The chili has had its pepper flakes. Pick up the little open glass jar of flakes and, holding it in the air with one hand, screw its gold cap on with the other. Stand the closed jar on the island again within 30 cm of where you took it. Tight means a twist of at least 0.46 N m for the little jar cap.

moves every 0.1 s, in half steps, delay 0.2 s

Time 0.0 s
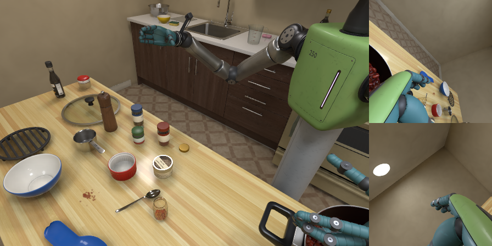C538 R479560457494495400407465507096t515488623i521606624m504606625r487607622l472604602e571624514 L556574302426499568563464569096t515512623i521394624m504394625r487393622l472396602e653635308

hold
Lm500502500
Li498500500m500519499r500511501l500502501
Li496500500m500544485r500542494l502524507
Li495500500m502554462r502563467l506554496
Lm502539457r503549448l507560468
Li498500500m502516470l505537455
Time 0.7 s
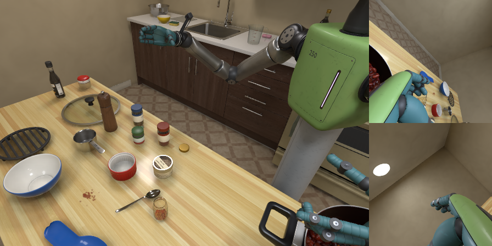C538 R479560457494495400407465507096t515488623i521606624m504606625r487607622l472604602e571624514 L556574302426499567563464569080t515512623i517394624m504440608r488439612l474425609e653635308

Ll501510466
Lm500501494
Lm500500496r500500498l500498495
Lr500499496l501499497
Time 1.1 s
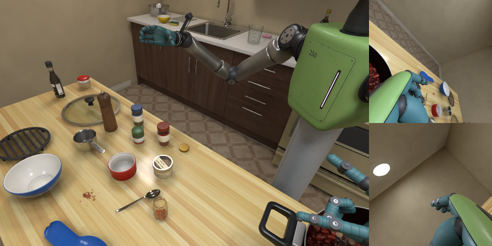C538 R479560457494495400407465507096t515488623i521606624m504606625r487607622l472604602e571624514 L556574302426499567563464569072t515512623i515395624m506456577r490461570l478462563e653635308

Ri501500500r500489501l500498501
Ri502500500m501500500r500458494l502476507 Lr500500498l500500499
Rm502500500r502437467l506446496 Lr500500499
Rm502500500r503451448l507440468
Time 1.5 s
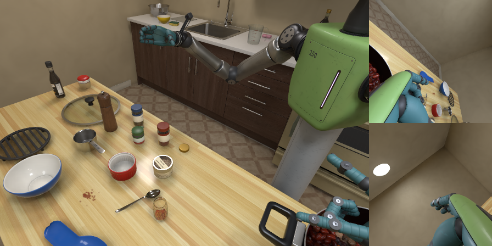C538 R479560457494495400407465507096t515488623i522605624m504606625r487588622l472597606e571624514 L556574302426499568563464569072t515512623i515394624m506456575r490460567l479461560e653635308

Ri501500500r502479458l505463455
Rl501490466
hold
Rt500501500m500499500r500500498l500502495
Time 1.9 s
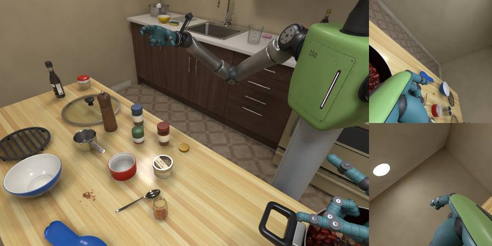C538 R479560457494495400407465507096t515488623i524605624m506606625r490539571l479538566e571624514 L556574302426499567563464569072t515512623i515394624m506456575r490460566l479461560e653635308

R502506494502496504500r500500498l500501497 L505496511505498506500t500498501i500502501
R505514486509492509500t500502501i500498501m500497500r500500498l501500498 L509490529516494516500t500492502i500508502m500500498r500500498l500500499
R508524474516484516500m500498500r500500498 L512480542529494525500t500495501i500504501m500500499r499500500l501500500
R513532465523478523500t500503501i500497501m500499500r500501498 L510468549543496530500t500493502i500505501r499500500
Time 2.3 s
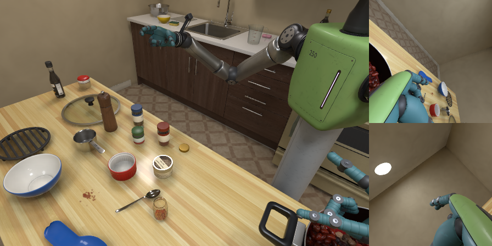C538 R479562455497498400408462504096t515489623i524605624m506605625r490539568l478539560e570625513 L557572304425491566564464568067t515510624i515399625m506456574r490460566l479461559e653639313

R514540456528474527500t500504501i500499500 L498462555554504528500t500486503i500510502m500500498r500500498l500500498
R517546451530470531500t500508502i500498501m500497501r500501498l500501499 L483462562558514526500t500498500i500498499m500500501r501500500l500500501
R519546449531468532500t500503500i500498500m500497500r500500499l500501500 L475464563557524520500l500500501e436524563
R518546447531468532500t500503501i500498501m500499500 L471464565554532514500t500505498e454512534
